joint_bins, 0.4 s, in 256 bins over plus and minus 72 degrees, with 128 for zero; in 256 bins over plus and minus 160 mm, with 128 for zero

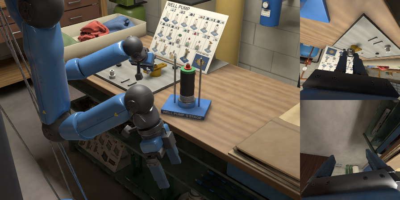R joints 54 -7 133 2 -105 -5, 293 -495 134, 24 -27 -93, 75 66 0, 94. L joints -30 10 104 -44 -95 61, 550 121 144, 54 49 -69, -68 73 -1, 22. Torso joints 686. Base. Camera -105 -1170 794, 40 78 -49, 89 -46 -2

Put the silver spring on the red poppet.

128 128 128 128 128 128 255 109 140 121 117 116 134 49 128 128 128 128
